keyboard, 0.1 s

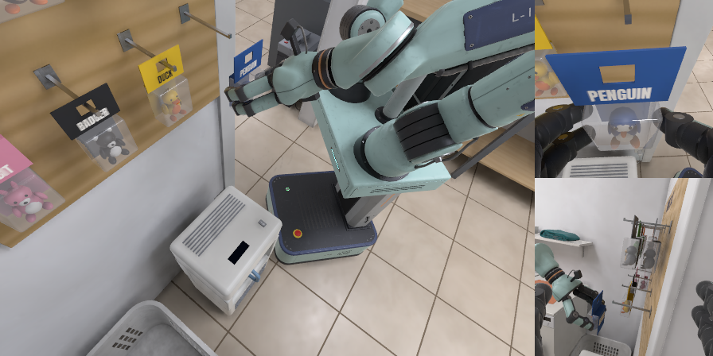R 50 129 732, -42 7 -91, -91 -8 41, 152, tips 0 -92 177, 15 90 178, -15 90 178. L 3 362 453, -64 62 46, 58 0 81, 64, tips 0 43 176, 15 -44 178, -15 -44 178. Camera 1553, 9 84 54, 99 -11 0

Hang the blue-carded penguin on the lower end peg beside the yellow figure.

L> a5 r8 w7 x15
